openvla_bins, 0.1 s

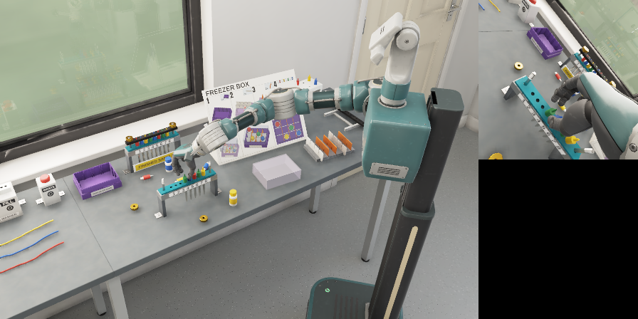R -187 47 1616, -6 77 63, -83 -39 39, 25, tips 15 27 124, 24 66 125, 6 67 125, -10 40 66, -21 39 59. Base. Camera 1163, 1 -80 -61

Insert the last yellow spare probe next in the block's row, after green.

130 112 119 128 128 128 66 128 128 128 128 128 128 128 128 128 128 128 128 128 128 128 128 128 128
